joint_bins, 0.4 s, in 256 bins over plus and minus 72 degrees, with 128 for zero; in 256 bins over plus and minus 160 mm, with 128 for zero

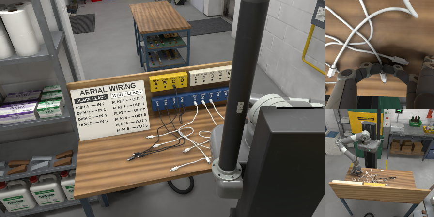R joints 72 104 67 135 -147 101 113, 394 6 5, 0 0 -100, 23 -97 0, 1, tips 0 -8 158, 30 120 161, 0 17 159, -30 121 160. Torso joints 882. Base. Camera -558 301 944, 80 7 -59, 5 -100 -4

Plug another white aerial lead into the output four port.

128 126 131 130 131 130 128 0 128 128 128 128 125 131 128 127 128 128 125 131 128 128 128 128
